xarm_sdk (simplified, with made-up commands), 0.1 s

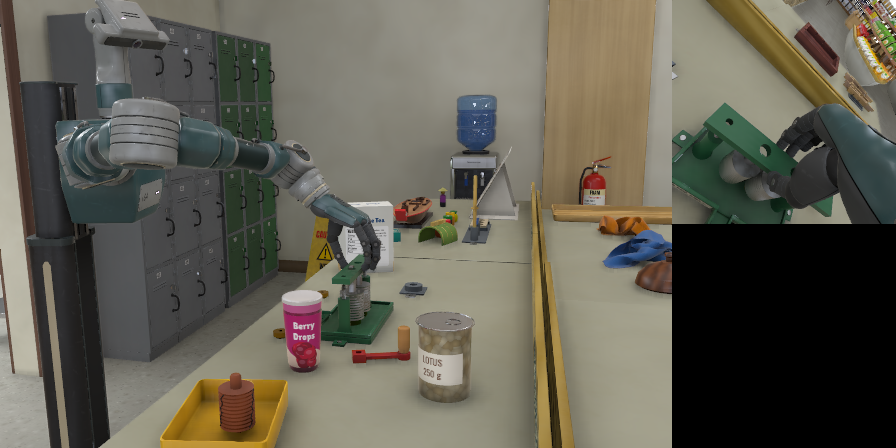R 569 -178 121, 7 -6 -100, 99 -12 7, 26, tips 16 29 124, 20 71 127, 3 69 127, -13 87 122, -26 82 110. Camera 632 -1359 414, -8 98 -18, 100 8 -2
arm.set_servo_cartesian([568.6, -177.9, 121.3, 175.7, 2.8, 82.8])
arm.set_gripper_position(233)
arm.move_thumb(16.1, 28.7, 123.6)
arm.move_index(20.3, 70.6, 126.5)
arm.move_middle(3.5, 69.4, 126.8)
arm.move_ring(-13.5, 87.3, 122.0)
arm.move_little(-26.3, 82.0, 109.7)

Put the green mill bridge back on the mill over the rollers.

arm.set_servo_cartesian([568.5, -178.0, 117.8, 175.8, 3.1, 82.8])
arm.set_gripper_position(105)
arm.move_thumb(19.4, 65.7, 106.3)
arm.move_index(20.0, 50.7, 120.9)
arm.move_middle(4.7, 53.8, 121.0)
arm.move_ring(-13.4, 87.8, 121.9)
arm.move_little(-26.3, 82.2, 109.7)
